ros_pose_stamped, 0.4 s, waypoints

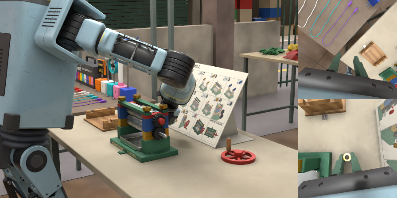R 410 -208 17, 2 50 -86, 100 -5 -1, 20. L 400 361 319, 0 0 -100, 26 -96 0, 38. Base. Camera -761 -1410 544, 67 71 -23, 73 -69 -2
right_pose: {position: {x: 0.4103, y: -0.2078, z: 0.0172}, orientation: {x: -0.699, y: -0.665, z: -0.188, w: 0.182}}
right_gripper: {position: 0.0201}
left_pose: {position: {x: 0.4002, y: 0.3607, z: 0.3188}, orientation: {x: 0.991, y: 0.133, z: -0.002, w: 0.002}}
left_gripper: {position: 0.0379}
base: {forward: 0.0000, left: 0.0000, turn_left: 0.000}

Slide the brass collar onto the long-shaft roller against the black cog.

right_pose: {position: {x: 0.4114, y: -0.2093, z: 0.0352}, orientation: {x: -0.709, y: -0.656, z: -0.185, w: 0.181}}
right_gripper: {position: 0.0000}
left_pose: {position: {x: 0.4000, y: 0.3608, z: 0.3189}, orientation: {x: 0.991, y: 0.133, z: -0.002, w: 0.002}}
base: {forward: 0.0000, left: -0.0001, turn_left: 0.000}
